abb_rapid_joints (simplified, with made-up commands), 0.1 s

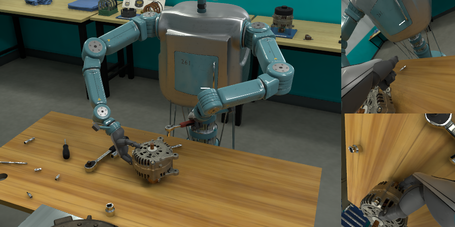R joints 90 31 -127 73 1 27 -110, 568 -72 94, 20 98 -1, 2 -1 -100, 80, tips 27 0 125, 21 96 127, 2 95 126. L joints 86 32 -87 80 116 -83 -87, 463 123 158, 1 2 -100, 67 75 2, 0, tips 55 -100 78, 24 -43 55, 5 -41 54. Torso joints 289. Base. Camera 1671 512 958, -81 -33 -48, -38 93 -1
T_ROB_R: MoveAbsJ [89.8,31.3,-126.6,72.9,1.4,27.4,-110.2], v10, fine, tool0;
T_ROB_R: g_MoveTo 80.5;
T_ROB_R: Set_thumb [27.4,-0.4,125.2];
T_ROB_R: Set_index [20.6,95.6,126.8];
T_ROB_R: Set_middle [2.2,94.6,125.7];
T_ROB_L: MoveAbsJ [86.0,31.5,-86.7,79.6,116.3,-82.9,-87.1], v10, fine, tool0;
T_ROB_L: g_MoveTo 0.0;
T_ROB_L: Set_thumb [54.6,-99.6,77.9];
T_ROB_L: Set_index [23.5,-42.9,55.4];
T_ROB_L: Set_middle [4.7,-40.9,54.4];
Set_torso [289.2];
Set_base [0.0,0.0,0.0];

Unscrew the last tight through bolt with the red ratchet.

T_ROB_R: MoveAbsJ [88.6,35.4,-124.6,83.0,4.7,15.2,-110.0], v500, fine, tool0;
T_ROB_R: g_MoveTo 65.5;
T_ROB_R: Set_thumb [29.0,52.8,116.2];
T_ROB_R: Set_index [20.5,65.8,127.7];
T_ROB_R: Set_middle [1.9,75.6,123.7];
T_ROB_L: MoveAbsJ [84.8,35.1,-84.7,84.9,117.1,-76.3,-81.3], v300, fine, tool0;
T_ROB_L: Set_thumb [54.3,-99.6,78.0];
T_ROB_L: Set_index [23.5,-47.8,54.9];
T_ROB_L: Set_middle [4.7,-45.7,52.3];
Set_torso [288.1];
Set_base [-0.1,0.0,0.0];
